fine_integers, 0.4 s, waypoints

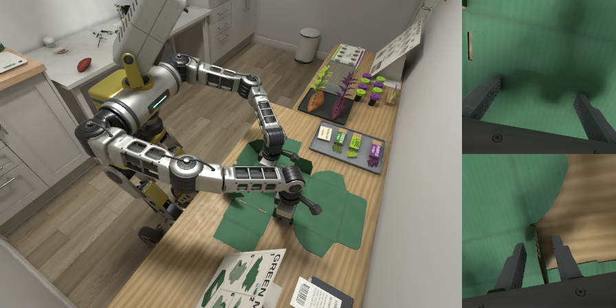R 635 -98 811, 14 0 -99, -7 -100 -1, 36. L 513 66 785, 1 0 -100, -11 -99 0, 99. Base. Camera 600 -515 1552, -26 61 -75, 92 40 1
63545,-9819,81132,-31298,1167,-2160,3600,51346,6630,78484,-31363,1682,-201,9946,0,0,0

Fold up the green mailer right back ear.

63753,-9852,80905,-31376,1150,-2146,3600,51108,6792,77197,-31162,1766,-62,9987,-2,-1,1
